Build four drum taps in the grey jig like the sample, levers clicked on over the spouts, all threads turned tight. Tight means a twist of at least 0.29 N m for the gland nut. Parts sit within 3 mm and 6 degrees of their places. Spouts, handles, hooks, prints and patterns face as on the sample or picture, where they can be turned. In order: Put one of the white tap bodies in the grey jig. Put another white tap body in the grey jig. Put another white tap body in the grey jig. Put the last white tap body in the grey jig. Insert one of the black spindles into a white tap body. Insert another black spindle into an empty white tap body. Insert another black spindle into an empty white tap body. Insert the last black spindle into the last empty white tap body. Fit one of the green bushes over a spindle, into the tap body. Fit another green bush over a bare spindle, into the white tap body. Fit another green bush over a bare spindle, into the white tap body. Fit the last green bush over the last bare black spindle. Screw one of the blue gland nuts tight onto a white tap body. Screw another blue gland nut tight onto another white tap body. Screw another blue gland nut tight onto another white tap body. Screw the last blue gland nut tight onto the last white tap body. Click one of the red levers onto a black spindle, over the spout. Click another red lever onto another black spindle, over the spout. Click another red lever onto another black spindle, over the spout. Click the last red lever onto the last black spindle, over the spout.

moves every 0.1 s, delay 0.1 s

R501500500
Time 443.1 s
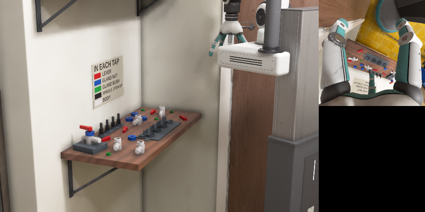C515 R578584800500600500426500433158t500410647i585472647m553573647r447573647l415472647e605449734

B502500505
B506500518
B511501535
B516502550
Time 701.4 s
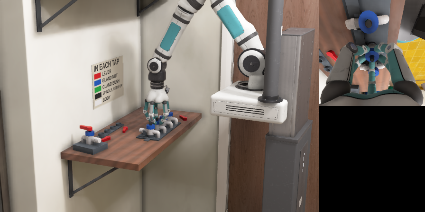C515 R495655769500600501505501400031t500477646i522492647m514519646r486520646l478493646e547507747

R501500500500553500500
R501500500500552501500
R502500500500552501500
R501500501500552500500
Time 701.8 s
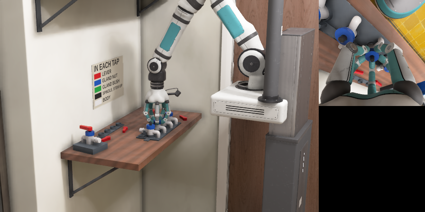C515 R495655769500600501433500425031t500477646i522492647m514519646r486520646l478493646e547507747

R501500501500552500500
R501500500500553501500
R501500500500553501500
R501500501500552500500
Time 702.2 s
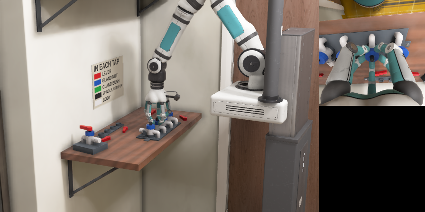C515 R495655768500600501400500494031t500477646i522492647m514519646r486520646l478493646e547507747

R501500501500552500500i494504497
R502500501500553501500
R502500501500553501500
R502500501500552500500
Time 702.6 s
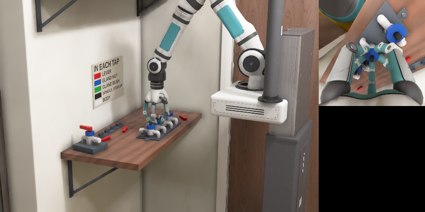C515 R495655769500600500425500566031t500477646i522492647m514519646r486520646l478493646e547507747

R501500500500552500500
R501500500500552500500
R502500501500552501500
R502500501500553501500
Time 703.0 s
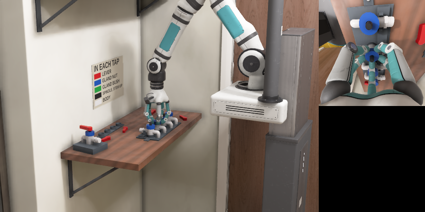C515 R494655768500600500493500600031t500477646i522492647m515519646r486520646l478493646e547508747

R502500501500552500500i494505497m496496497r502493498l506501498
R502500501500547500500
R502500501500539500500i494508497m493498498r499492498l506498498
R502500501500523500500
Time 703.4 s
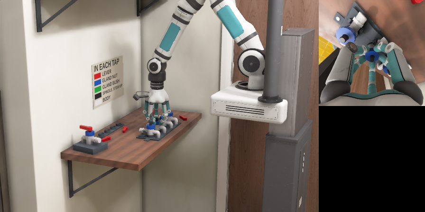C515 R494655769500600500560500580031t500476646i522491647m517517646r487520646l477495646e547508747

Rm492500498l507495498
hold
hold
R501499501500501500500t500503499i497504498m498498499r500497499l504498499
R501498501500502500500t500501500i499500500m501500500r500501500l500501500
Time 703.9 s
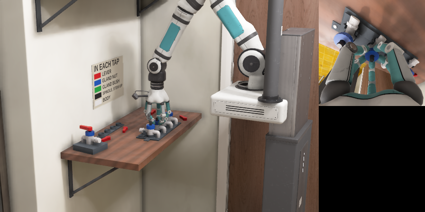C515 R495655768500600500570500572031t500476646i522490647m514519646r487519646l477495646e547508747

Rt500499500i501500500l499500500
R501498501500499500500m501501500r499501500
R501498500500490500500t500499500i501501500l499499500
R501498500500479500500t500499500i502501500m501501500r499501500l499499500
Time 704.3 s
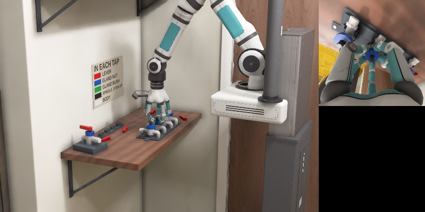C515 R495655769500600500570500571034t500475647i523489647m515520646r486520646l476496646e547508747

R502498500500470500500t500495500i505499500m503504500r497504500l495498500
R502499500500466500500i505500500m503504500r497504500l495496500
R501499500500465500500r497504500l496496500
R501499501500464500500
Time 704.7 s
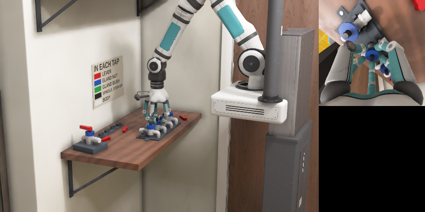C515 R495654769500600500537499593041t500471647i527489647m517523646r484523646l472494646e547507747

R501499501500459500500i501501499
R501499501500458500500l500499500
R501499500500472500500
hold
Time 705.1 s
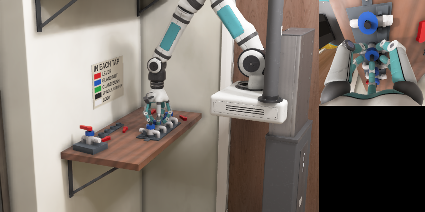C515 R495654769500600501479499598045t500470647i529490646m518524646r482525646l471491647e547507747

hold
hold
R501500501500499500500t500504500i498501500m498498500r501497500l503501500
R501501501500498500500t500506500i496501500m497497500r502496500l505501500
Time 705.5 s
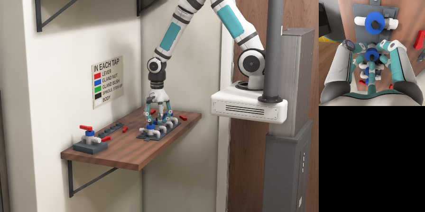C515 R494654769500600501470499595045t500470647i529490646m518524646r482525646l471491647e547507747

hold
R502500500500502500500t500506500i496501500m497497500r503496500l505501500
R502499500500505501500t500506500i496502500m497497500r503496500l505502500
R501499500500508501500t500506500i496502500m498497500r503496500l505502500
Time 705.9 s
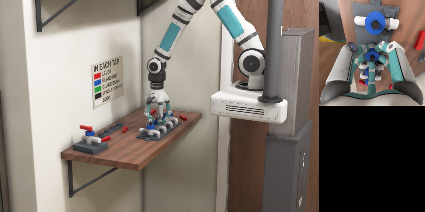C515 R495655769500600501471499596034t500477647i525492646m515521646r485521647l476492647e547508747

R501499500500521500500t500500499i496502500m501500500r500500499l505502500
R501500500499534500500t500504498i498501499m498497499r502497498l503501499
R501500501500536500500t500507496i493503496m494494496r504493496l506501496
R501500501500532500500m492494496
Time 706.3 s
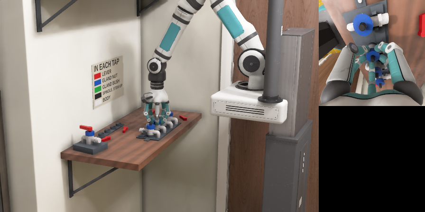C515 R495655768500600500506500600033t500478647i523491647m517520647r486520646l479494647e547507747

R501500501500533501500i494505497r503494498l507498497
R502500501500533501500i494507497r501495499l506496498
R502500501500522500500i495510497m492496497r499493499
R502500502500509500500
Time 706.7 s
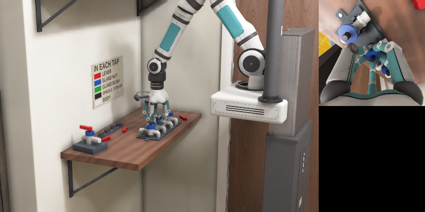C515 R494655768500600500550500587032t500478647i521488646m518519647r488520646l480493646e547508747

Rt500506498i497510497m490497497r501492497
hold
Rt500507497i495512496m487495495r503491496l507499497
R501501502500502500500t500512494i489516493m483489491r507486493l513501494
R501502502500505500500t500516491i484518488m480485487r510482489l518503490
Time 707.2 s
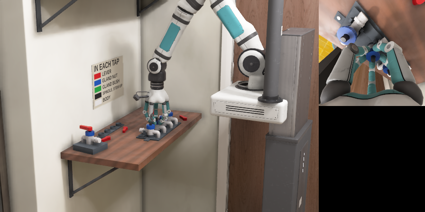C515 R494655768500600500552500585031t500479647i521488646m518519647r487519646l480493646e547508747

R502501502500512500500i484518489m480485487
R502501502500520500500i485518489
R502501502500527500500t501515492i485519489m480486488l517502491
R502501502501532500500
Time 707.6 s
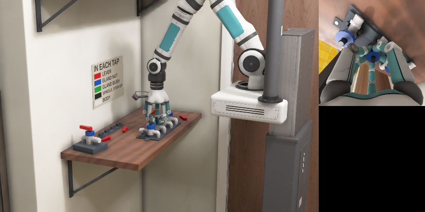C515 R494655768500600500565500576030t500480646i520489645m517519646r487519646l481493645e547508747

R503501502501532500500t501515493i486520489r510481489l518500491
R503501502500528500500t501515493i487521489m477488488r508480489l518498491
R503501502500517500500t501515493m476490488l520495491
R504501501500508500500t501515492m474492488r505477489l521496490
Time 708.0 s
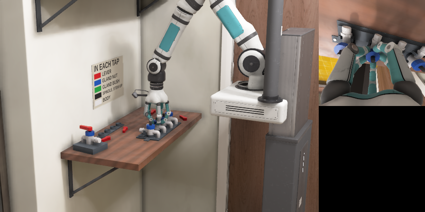C515 R494655768500600500590500543030t500480646i520490645m519515646r490521646l479495645e546508747

hold
R504500501500502500500t501515492i488519491m473493488r504476488
R504500501500502500500t501516492i487519490m473492487r505475487l522499488
R504501501500508500500t501516491m472492486r505474486l523500487
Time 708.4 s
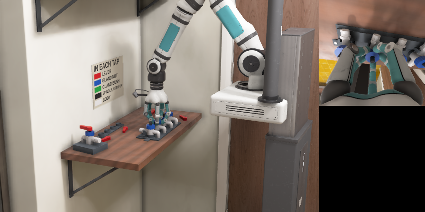C515 R494655768500600500593500538030t500480647i520491645m519515646r489521646l480493646e547508747

R504501501500514500500t501516491i487520489
R503500501500516500500t501516491
R504500501500517500500t501516491r504473486l524500487
R504500501500516500500t501516491
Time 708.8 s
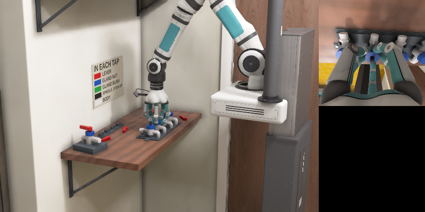C515 R494656768500600501597500525030t500480647i520491645m518515645r489522646l480492646e547508747

R504500501500514500500t501516491i488519490r504472486
Rt501517491r503472486
R504501501500505500500t501517491m473493488
Rt501517491r502471485
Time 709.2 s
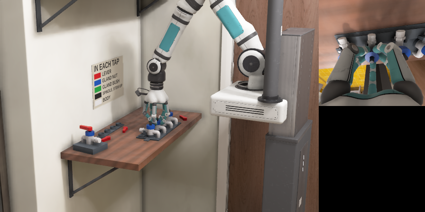C515 R494655768500600501599500511030t500479647i519491645m518515645r489522646l479492646e547508747

Rt502517491
R504500501500501500500t501513493i489512493m480492491r505478489l518502491
R504500501500490500500t500504498i497504498m494497498r501492497l507500497
R504499501500480499500t500499500i501500500m500501500r500500501l500500499
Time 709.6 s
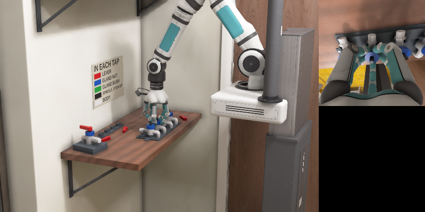C515 R494655768500600501599500513030t500479647i519491645m518514645r488522646l479492647e547508747

R504499501500485499500r500501500l499500500
R502499501500494500500i501500500m500501500r500501500
Rt500499500m500501500r500501499l499501500
Rt500497500i503500500m501502500r499502500l497500500
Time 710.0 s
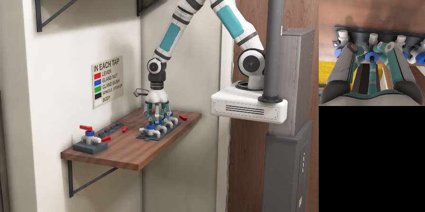C515 R495655769500600501595500531034t500477647i521490645m520516646r487523647l477491647e547508747

Rt500491499i508499500m503508500r495505499l493499500
R502498500i509499501m502510501r494504500l493499500
R502494500m500508501r496502500l495499500
R501489500t500498500i503500501m498504501r498499500l498500500
